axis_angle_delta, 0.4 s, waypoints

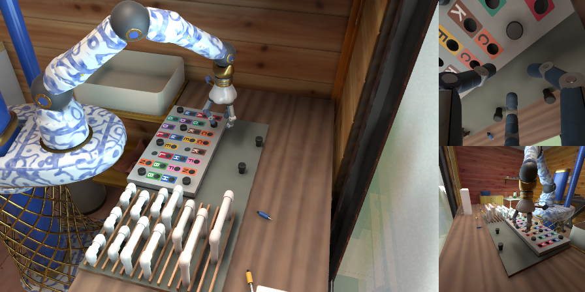R 551 135 108, -1 0 -100, 100 8 -1, 48, tips 0 -33 147, 28 16 146, -28 16 147. Base. Camera 540 -948 920, 0 76 -65, 100 0 1

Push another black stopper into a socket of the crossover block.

position: 12.4 -2.5 -2.1; rotation: -0.26 -0.96 0.03 0.6; gripper: 4.8; thumb: 0.0 0.0 0.0; index: 0.0 0.0 0.0; middle: 0.1 -0.1 -0.1
base: 0.0 0.0 0.0
